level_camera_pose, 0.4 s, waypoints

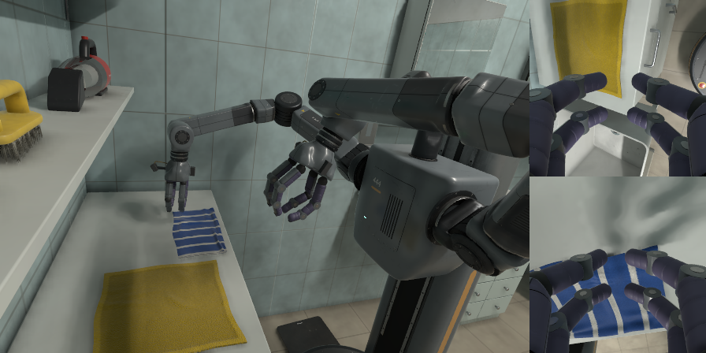R -264 523 1006, -4 100 -1, -12 1 99, 18, tips 22 -20 175, 22 18 174, -22 17 174, -22 -17 174. L 79 322 661, -44 89 -11, 83 45 34, 26, tips 22 24 175, 22 -21 174, -22 -21 174, -22 21 174. Camera 1445, 4 35 94, 99 -11 0
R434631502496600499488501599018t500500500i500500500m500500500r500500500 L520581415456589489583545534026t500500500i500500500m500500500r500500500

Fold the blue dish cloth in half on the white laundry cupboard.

R441631505497600499516501599024t500499502i500504502m500505503r500496503 L511591427464593492587536532009t500494500i500506499m500507499r500494499
